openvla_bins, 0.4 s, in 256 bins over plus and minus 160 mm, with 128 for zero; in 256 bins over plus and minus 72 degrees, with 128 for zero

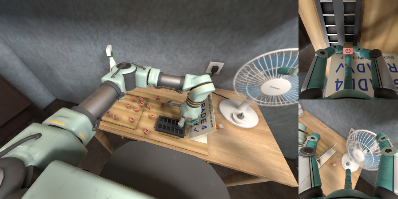R 419 -66 278, -11 -38 92, 99 6 14, 142, tips 0 -82 147, 71 41 147, -71 41 147. L 182 116 558, 0 68 73, -23 -71 67, 22, tips 0 20 146, 19 -11 147, -14 -8 145. Base. Head 16 47. Camera 547, 0 -68 -73

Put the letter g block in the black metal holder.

128 128 128 128 128 128 255 128 128 128 128 128 128 128 128 128 128 128 132 128 127 126 12 128 128 128 128 128 128 128 128 128 128 128 128 128 128
